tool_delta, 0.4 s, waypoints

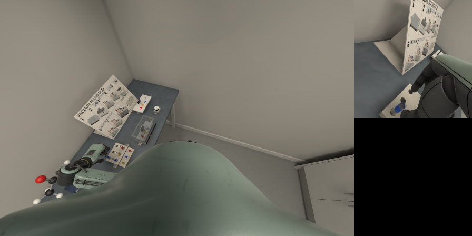R -478 776 193, 0 100 7, 1 -7 100, 26, tips 19 25 148, 19 88 150, 8 52 90, -14 48 79. Base. Camera 1749, 0 86 52, 100 0 0

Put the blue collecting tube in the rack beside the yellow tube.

R501500505500501499499t500500500i500498500m500500500r500500500 B500500500
